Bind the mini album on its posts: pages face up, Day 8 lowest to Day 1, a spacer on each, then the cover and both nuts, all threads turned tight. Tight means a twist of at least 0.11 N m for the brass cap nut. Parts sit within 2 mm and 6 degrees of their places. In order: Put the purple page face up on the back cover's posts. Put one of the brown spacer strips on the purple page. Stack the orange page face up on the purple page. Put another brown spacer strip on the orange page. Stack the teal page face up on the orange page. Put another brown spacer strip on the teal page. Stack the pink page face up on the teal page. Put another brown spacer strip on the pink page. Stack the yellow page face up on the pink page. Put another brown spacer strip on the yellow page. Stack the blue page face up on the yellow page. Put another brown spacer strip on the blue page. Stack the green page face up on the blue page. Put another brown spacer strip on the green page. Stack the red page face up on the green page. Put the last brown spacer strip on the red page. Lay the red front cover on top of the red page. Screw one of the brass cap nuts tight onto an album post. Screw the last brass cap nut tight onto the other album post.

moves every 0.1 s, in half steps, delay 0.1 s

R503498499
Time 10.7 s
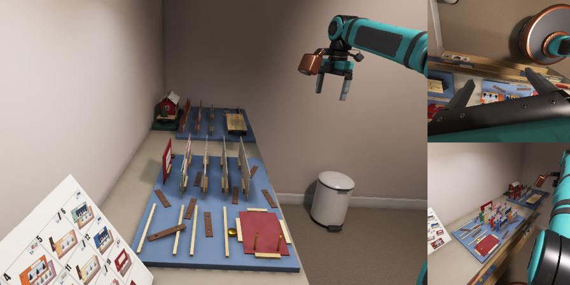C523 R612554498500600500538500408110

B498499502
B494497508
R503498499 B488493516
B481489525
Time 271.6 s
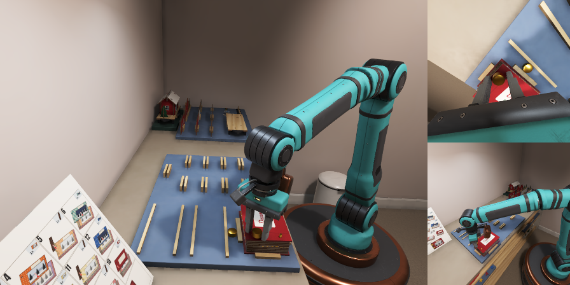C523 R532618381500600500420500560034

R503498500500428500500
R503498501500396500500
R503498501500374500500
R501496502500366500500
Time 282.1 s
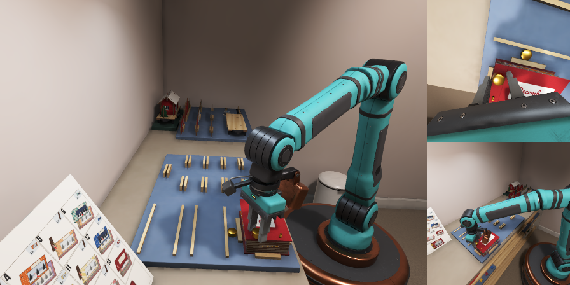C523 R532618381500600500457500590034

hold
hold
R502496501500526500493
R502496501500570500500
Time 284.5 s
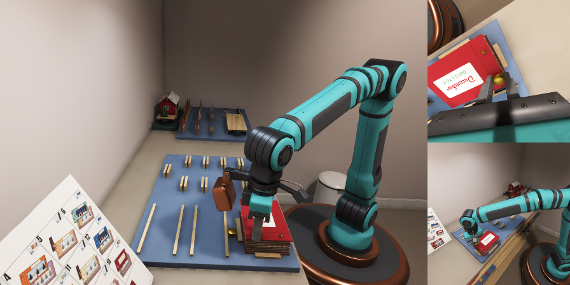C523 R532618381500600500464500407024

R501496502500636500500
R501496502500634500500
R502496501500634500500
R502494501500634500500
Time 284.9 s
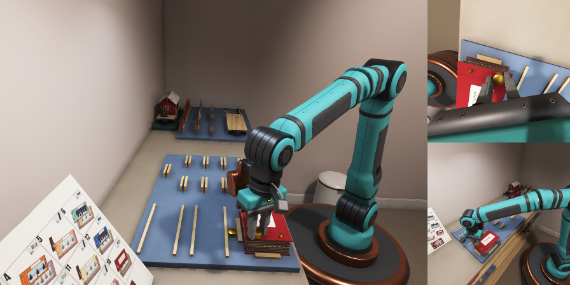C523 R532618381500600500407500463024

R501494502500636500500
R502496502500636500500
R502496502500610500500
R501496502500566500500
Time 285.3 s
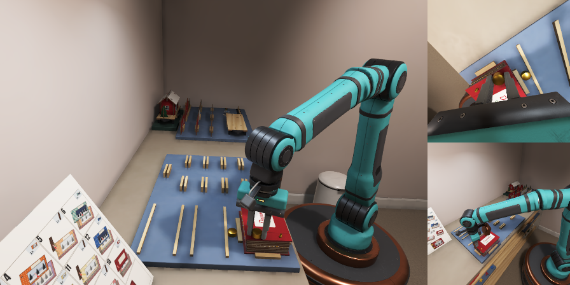C523 R532618381499600500410500544024

hold
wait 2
R501494502500500500500
hold
R501494502500500500510
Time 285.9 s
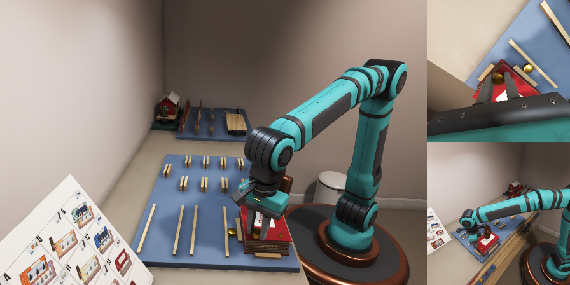C523 R532618381500600500420500560024

hold
hold
hold
R502498503500476500500
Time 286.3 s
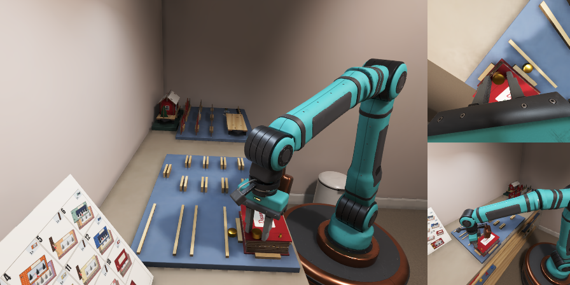C523 R532618381500600500420500560034

R502498503500432500500
R502498503500392500500
R503498501500370500500
R503498501500366500500
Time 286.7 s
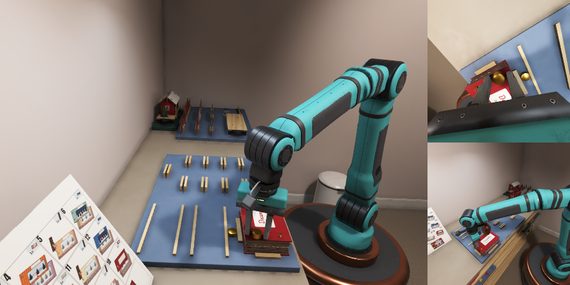C523 R532618381500600500402500521034

R502496500500364500500
R502496502500366500500
R501496503499364502500
R501498503499366502500
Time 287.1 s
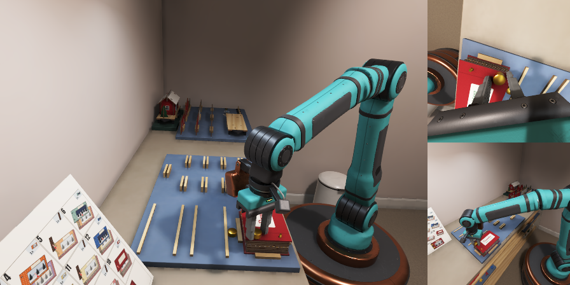C523 R532618381500600500418500442034

R502498501499364502500
R501498502500366500500
R503496501500366500500
R502496502500366500500
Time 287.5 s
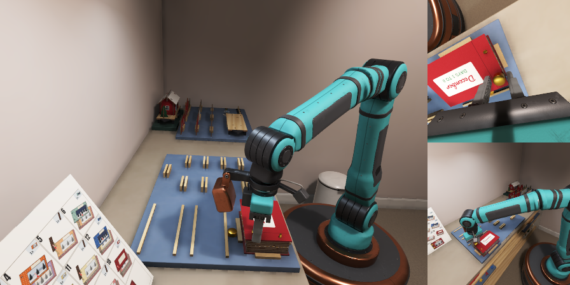C523 R532618381500600500488500401034

R502496502500364500500
R502498502500364500500
R501498503500366500500
R501496503498366499500
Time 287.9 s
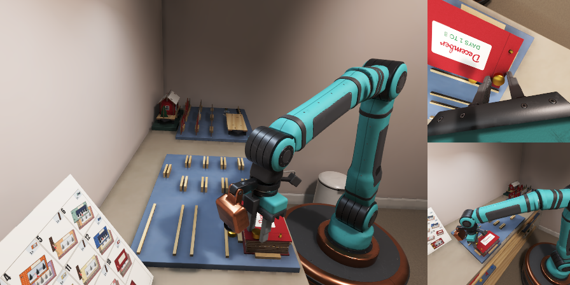C523 R532618381500600500565501424034

R500496503499366499500
R501496502500364500500
R503498501500364500500
R502498502500364500500
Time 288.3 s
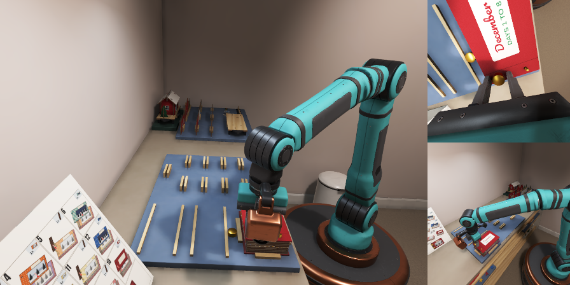C523 R532618381500600500600500496034

R502498502500366500500
R501496502500366500500
R501496503500366500500
R502496501500366500500
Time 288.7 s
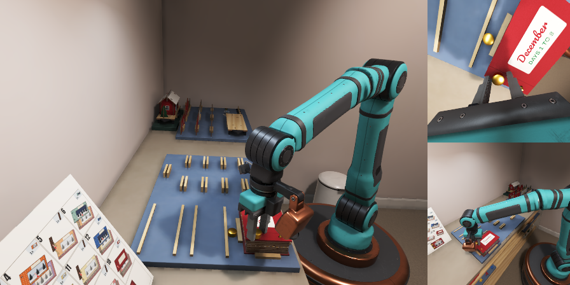C523 R532618381499600500570500571034

R501498502500366500500
R501498502500364500500
R501498502502364499500
R502496502502390500500
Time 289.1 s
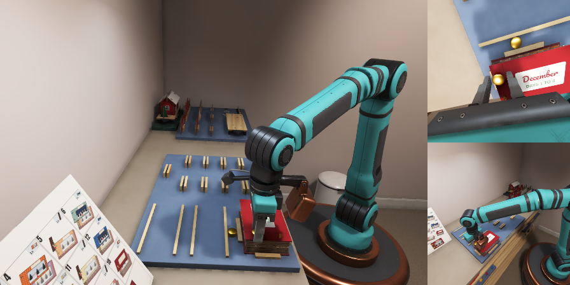C523 R532618381500600499495501600034

R502496502500434500500
R501496503500474500500
hold
R502498501500500500485
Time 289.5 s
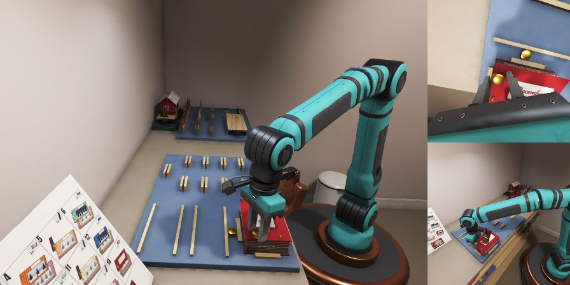C523 R532618381500600500457500590034

hold
hold
hold
R504496502500526500500
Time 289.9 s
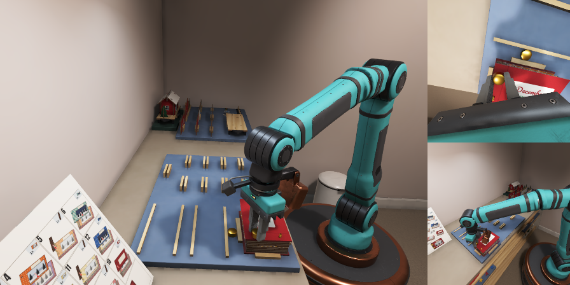C523 R532618381500600500457500590024

R504496502500570500493
R501496503500608500504
R501496502500628500500
R502496502500634500500
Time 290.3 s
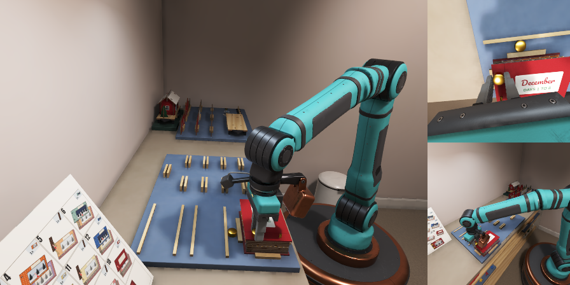C523 R532618381500600500499500600024

R502496502500636500500
R501496504500634500500
R502496503500634500500
R503496503500634500500
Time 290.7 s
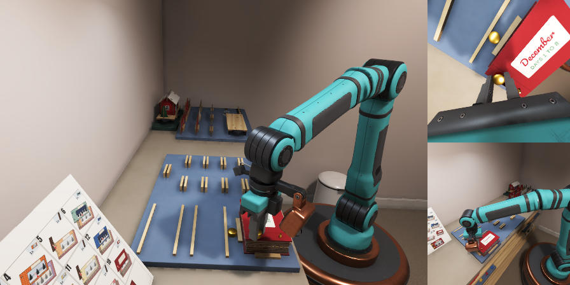C523 R532618381500600500573500568024

R502496504500636500500
R503496504500636500500
R501496504500636500500
R502496504500634500500
